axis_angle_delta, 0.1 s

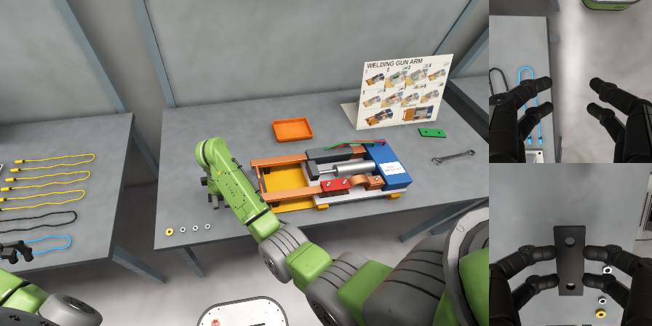R 497 14 61, -1 -1 -100, -100 -1 1, 27, tips 19 -21 129, 18 21 129, -18 21 129, -18 -21 129. L 303 535 183, 0 0 -100, -100 0 0, 45, tips 18 31 147, 18 -30 147, -18 -30 147, -18 30 147. Base. Head -9 54. Camera 105 -9 807, 57 -9 -81, -15 -99 0

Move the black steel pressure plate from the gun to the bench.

right position: 0.5 6.4 -2.6; rotation: 0.84 -0.54 -0.08 0.9; gripper: 1.2; thumb: 0.0 0.9 -0.5; index: 0.0 -1.6 -0.9; middle: 0.0 -1.6 -0.9; ring: 0.0 1.6 -0.8
left position: 0.0 0.0 0.0; rotation: -0.84 -0.54 -0.05 0.1; gripper: 4.5; thumb: 0.0 0.0 0.0; index: 0.0 0.0 0.0; middle: 0.0 0.0 0.0; ring: 0.0 0.0 0.0
base: 0.0 0.0 0.0
